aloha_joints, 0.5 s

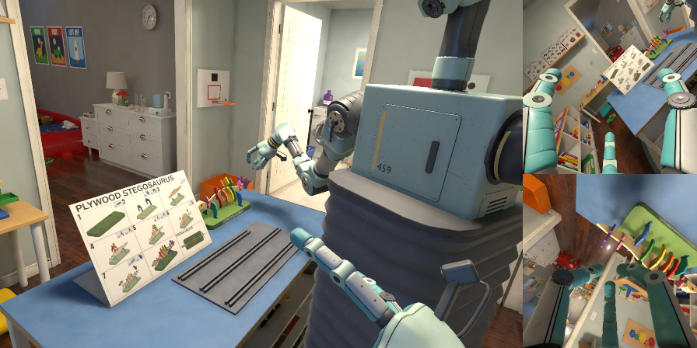R joints -21 32 102 90 63 -102 -86, -28 -826 235, 23 -62 -75, 88 46 -10, 24, tips 0 -20 147, 17 10 146, -17 10 147. L joints 71 69 -90 111 -15 46 142, 437 148 415, 12 -99 -7, -98 -11 -16, 142, tips 0 82 147, 71 -41 147, -71 -41 147. Torso joints 488. Base. Camera 650 356 652, -49 -81 -32, -86 50 7
[1.241, 1.200, -1.569, 1.935, -0.253, 0.808, 2.473, 1.00, 0.000, 0.082, 0.147, 0.071, -0.041, 0.147, -0.071, -0.041, 0.147, -0.359, 0.554, 1.788, 1.567, 1.100, -1.785, -1.497, 0.17, 0.000, -0.020, 0.147, 0.017, 0.010, 0.146, -0.017, 0.010, 0.147, 0.488, 0.000, 0.000, 0.000]

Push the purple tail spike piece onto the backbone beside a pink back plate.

[1.241, 1.200, -1.569, 1.935, -0.253, 0.808, 2.474, 1.00, 0.000, 0.082, 0.147, 0.071, -0.041, 0.147, -0.071, -0.041, 0.147, -0.367, 0.552, 1.794, 1.614, 1.139, -1.846, -1.446, 0.17, 0.000, -0.020, 0.147, 0.016, 0.011, 0.147, -0.017, 0.010, 0.147, 0.488, 0.000, 0.000, 0.000]
